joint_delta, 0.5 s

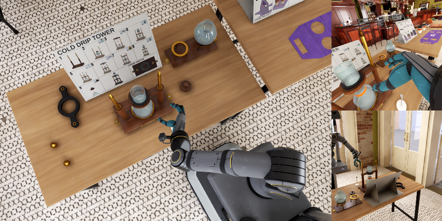R joints -40 18 11 122 97 -60 18, 457 220 272, 74 29 -61, 35 -94 -2, 62, tips 13 3 105, 19 76 106, 3 78 105. Torso joints 572. Base. Camera 266 335 1210, 21 -12 -97, -48 -88 0

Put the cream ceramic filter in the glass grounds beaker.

R444578536602574426690507t499496499i499504499m500501500 B500500500
